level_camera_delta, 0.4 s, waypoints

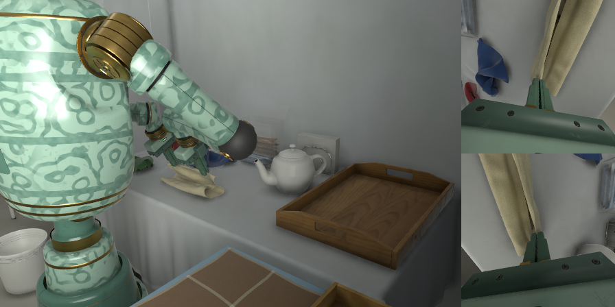R -104 420 1113, 28 91 30, 63 -41 66, 2. L -217 422 1219, 30 90 30, -62 43 -66, 1. Base. Camera 495, -1 31 95, 100 5 0

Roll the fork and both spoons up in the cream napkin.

R490500490504500496498 L491501490505500497499 B500500500
